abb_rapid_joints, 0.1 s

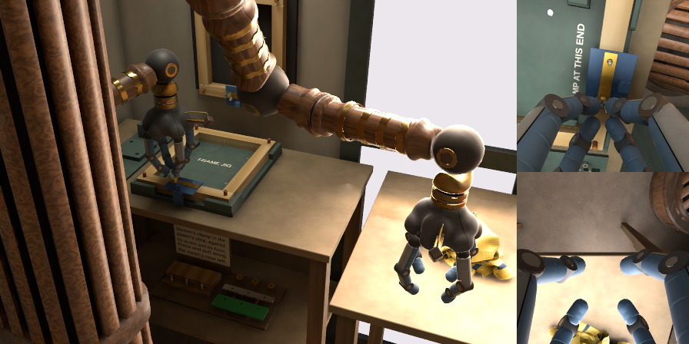R joints -17 39 113 114 145 95 25, 267 -607 138, 0 0 -100, 63 77 0, 65, tips 0 -42 179, 42 0 179, 0 42 179, -42 0 179. L joints -30 -10 10 112 2 -103 80, 441 124 94, 0 0 -100, -51 -86 1, 16, tips 0 18 179, 18 0 179, 0 -18 179, -18 0 179. Torso joints 605. Base. Camera -626 -723 895, 75 41 -52, 48 -88 -1
T_ROB_R: MoveAbsJ [-17.0,38.8,112.5,113.8,144.5,95.3,24.5], vmax, fine, tool0;
T_ROB_R: g_MoveTo 64.6;
T_ROB_R: Set_thumb [0.0,-42.5,179.0];
T_ROB_R: Set_index [42.1,-0.1,178.6];
T_ROB_R: Set_middle [-0.3,41.8,178.6];
T_ROB_R: Set_ring [-42.0,0.2,178.7];
T_ROB_L: MoveAbsJ [-29.5,-9.8,10.1,112.4,2.0,-102.7,79.6], vmax, fine, tool0;
T_ROB_L: g_MoveTo 16.2;
T_ROB_L: Set_thumb [0.0,17.6,178.9];
T_ROB_L: Set_index [17.8,0.1,178.8];
T_ROB_L: Set_middle [0.2,-18.2,179.1];
T_ROB_L: Set_ring [-18.1,0.0,179.1];
Set_torso [604.6];
Set_base [0.0,0.0,0.0];

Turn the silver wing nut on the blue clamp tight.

T_ROB_R: g_MoveTo 64.9;
T_ROB_R: Set_thumb [0.0,-42.1,178.6];
T_ROB_R: Set_index [41.5,0.0,178.9];
T_ROB_R: Set_middle [-0.3,42.1,178.7];
T_ROB_R: Set_ring [-41.7,0.3,178.8];
T_ROB_L: MoveAbsJ [-26.4,-9.8,7.5,112.4,1.6,-102.7,102.8], vmax, fine, tool0;
T_ROB_L: g_MoveTo 16.0;
T_ROB_L: Set_thumb [0.0,18.3,179.1];
T_ROB_L: Set_index [17.2,-0.6,178.8];
T_ROB_L: Set_middle [0.0,-18.5,179.7];
T_ROB_L: Set_ring [-18.2,-0.2,179.4];
Set_base [0.0,-0.1,0.0];
